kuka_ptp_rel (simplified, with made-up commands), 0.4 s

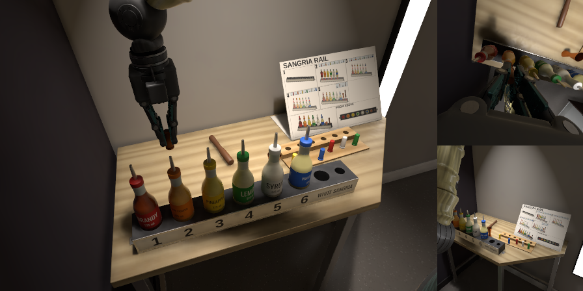R joints 145 -2 42 99 -26 -55 70, 652 142 318, 0 0 -100, -30 -95 0, 10. Torso joints 603. Camera 208 276 623, 68 -40 -61, -55 -84 -6

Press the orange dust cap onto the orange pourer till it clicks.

PTP_REL {A1 -0.20, A2 -0.39, A3 -0.01, A4 -0.25, A5 0.12, A6 0.13, A7 0.05}
GRIP(0.0)
